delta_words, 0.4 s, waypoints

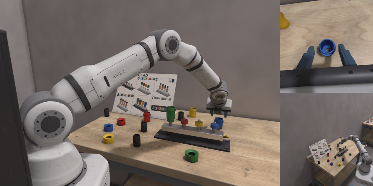R 412 346 941, 31 73 61, 89 0 -45, 54. Camera 432, 0 23 97, 100 2 0

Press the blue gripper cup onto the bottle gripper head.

R right 2 down 1 away 1 cw 1
